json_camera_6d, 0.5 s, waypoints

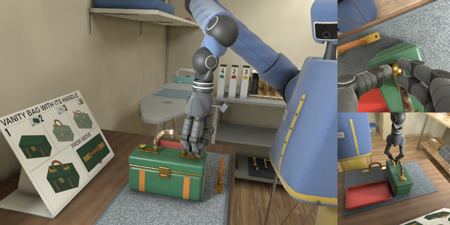R 91 109 851, -4 96 26, -62 18 -77, 7, tips 0 -15 176, 15 15 178, -15 14 177. Camera 496, 5 -96 -27
{"arm": {"position": [0.091, 0.109, 0.851], "rotation": [0.787, 0.193, -0.586, -0.615, 0.181, -0.767], "gripper": 0.007, "thumb": [0.000, -0.015, 0.176], "index": [0.015, 0.015, 0.178], "middle": [-0.015, 0.014, 0.177]}}

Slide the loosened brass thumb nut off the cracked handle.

{"arm": {"position": [0.088, 0.107, 0.851], "rotation": [0.999, 0.042, 0.002, -0.009, 0.266, -0.964], "gripper": 0.000, "thumb": [0.000, -0.006, 0.172], "index": [0.015, 0.007, 0.174], "middle": [-0.015, 0.007, 0.175]}}
